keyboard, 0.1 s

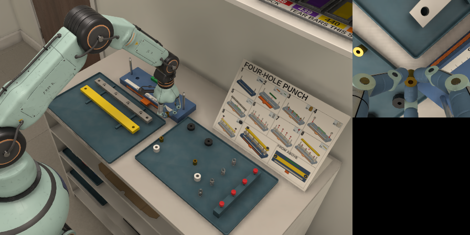R -39 1054 1022, 0 100 0, 49 0 87, 10, tips 0 -13 146, 11 6 146, -12 6 146. Base. Camera 1125, 0 73 69, 100 0 0

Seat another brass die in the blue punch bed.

> x10 B 1 8 0.0
